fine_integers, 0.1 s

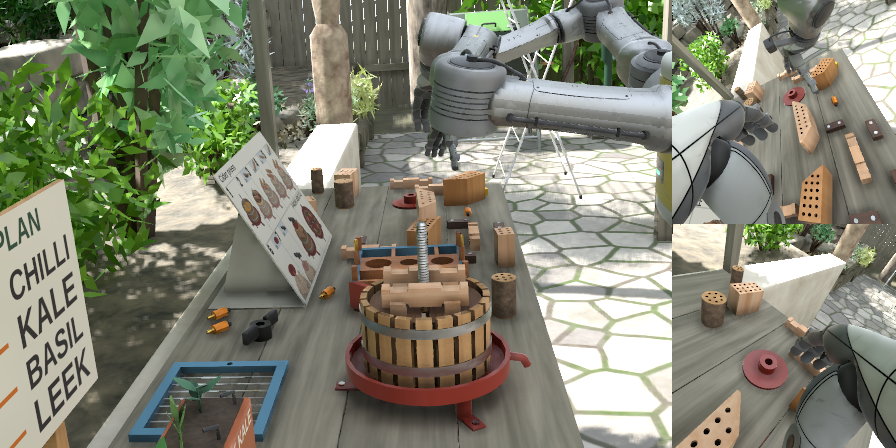R 513 -573 142, 22 8 -97, 32 -95 0, 104, tips 7 -24 126, 25 129 124, 6 129 125, -12 129 121. L 509 -228 274, -6 -1 -100, -28 96 1, 104, tips 7 25 126, 25 -128 125, 7 -129 125, -11 -129 121. Base. Camera 520 1411 602, 13 -95 -29, -99 -11 -7
51280,-57262,14167,-30359,-5040,-3597,10370,710,-2399,12641,2463,12879,12429,648,12887,12494,-1157,12938,12101,50899,-22775,27445,4425,-30512,25,10370,700,2489,12590,2484,-12810,12469,654,-12857,12542,-1140,-12934,12100,0,0,0

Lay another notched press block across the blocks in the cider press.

51077,-63997,13562,-30741,-3351,-3854,10370,652,-2719,12507,2460,12883,12424,651,12939,12450,-1146,13013,12107,47812,-28694,25471,2598,-30954,19,10370,660,2637,12509,2479,-12853,12445,652,-12885,12493,-1143,-12979,12053,0,1,2
